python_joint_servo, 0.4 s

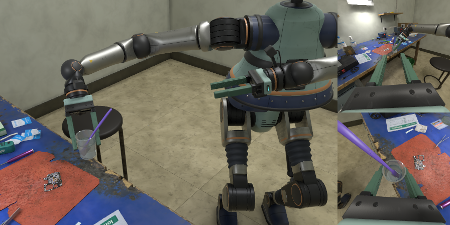R joints 124 111 -115 68 -63 68 -64, 339 -671 57, 69 19 -70, 27 -96 0, 54. L joints 100 -3 -104 98 -25 -12 -54, 324 -301 205, 2 -99 -16, -100 -2 1, 40. Torso joints 202. Camera 1141 -472 638, -85 4 -52, 6 100 -2
right.servo_j([2.158, 1.944, -2.005, 1.188, -1.106, 1.189, -1.113])
right.gripper.move(0.054)
left.servo_j([1.743, -0.045, -1.815, 1.716, -0.439, -0.204, -0.946])
left.gripper.move(0.040)
torso.move(0.202)

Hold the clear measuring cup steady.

right.servo_j([2.189, 1.887, -2.086, 1.053, -1.037, 1.190, -1.207])
right.gripper.move(0.049)
